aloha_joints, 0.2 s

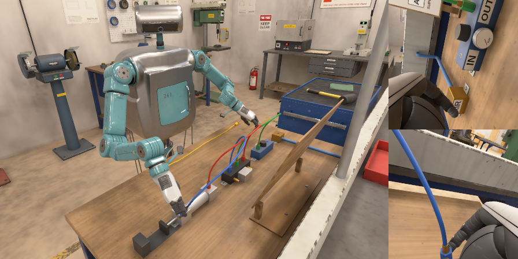R joints 24 26 2 96 19 -74 41, 562 -373 97, 19 27 -94, 83 -55 1, 5, tips 15 32 124, 16 59 125, 7 45 63. L joints 12 54 -39 134 -7 -96 39, 379 355 84, 3 58 -81, -100 -1 -4, 18, tips 15 -24 124, 15 -71 125, 6 -43 74. Torso joints 349. Base. Camera 977 -753 653, -62 65 -44, 73 68 -2
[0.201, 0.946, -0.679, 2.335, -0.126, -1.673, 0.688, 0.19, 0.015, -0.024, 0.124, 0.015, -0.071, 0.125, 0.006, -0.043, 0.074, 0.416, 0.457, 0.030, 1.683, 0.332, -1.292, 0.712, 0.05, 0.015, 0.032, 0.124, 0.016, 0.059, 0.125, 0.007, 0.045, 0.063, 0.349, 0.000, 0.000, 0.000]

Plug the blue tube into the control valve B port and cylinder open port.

[0.201, 0.946, -0.678, 2.336, -0.126, -1.673, 0.688, 0.18, 0.015, -0.024, 0.124, 0.015, -0.071, 0.125, 0.006, -0.043, 0.074, 0.392, 0.451, 0.061, 1.699, 0.362, -1.272, 0.719, 0.00, 0.017, 0.042, 0.122, 0.017, 0.050, 0.123, 0.007, 0.045, 0.063, 0.349, 0.000, 0.000, 0.000]
